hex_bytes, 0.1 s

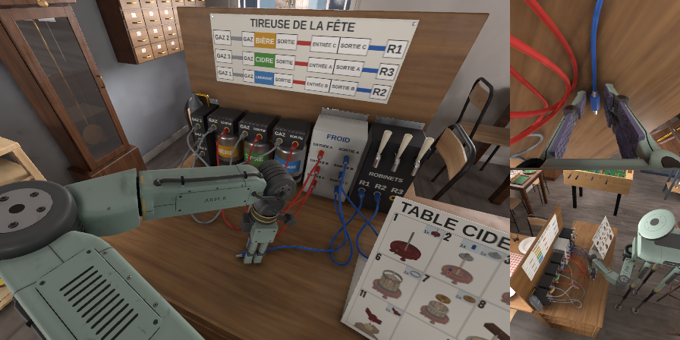R -8 540 324, -19 98 -4, 17 -1 -99, 30. Base. Camera 563, 0 63 78, 100 0 0

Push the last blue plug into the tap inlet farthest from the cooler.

7EC80179C800800800BFE800800800
